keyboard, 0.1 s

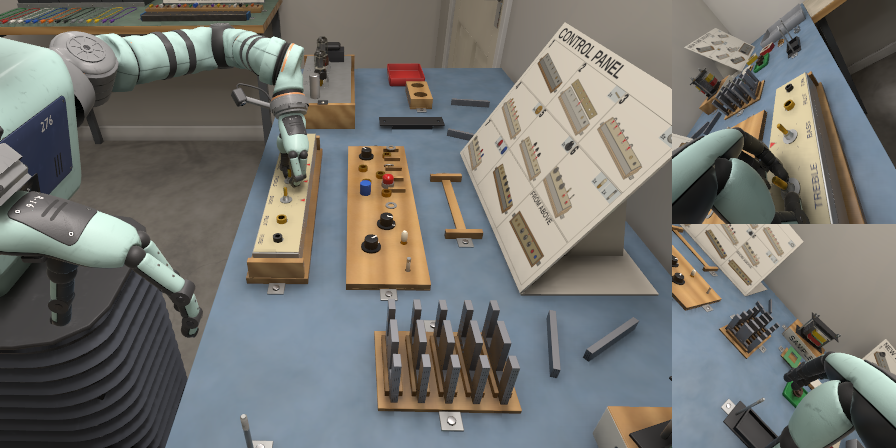R -163 261 245, -1 100 0, 100 1 -1, 81, tips 13 -10 103, 18 89 104, 3 90 105. L -84 419 701, -11 99 -5, -43 0 90, 7, tips 15 -24 91, 15 -51 92, 5 -37 55. Base. Camera 457, -1 59 81, 100 1 0

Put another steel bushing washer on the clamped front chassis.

L> r1 w1 x2 thumb 1 1 1 index 0 -2 1
